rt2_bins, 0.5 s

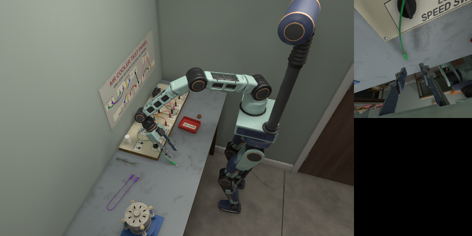R 417 324 90, -61 8 -79, -14 -99 1, 44. Base. Camera 92 1110 1245, 24 -65 -72, -95 -32 -2

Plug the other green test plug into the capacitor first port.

0 125 141 106 131 152 121 174 128 128 128
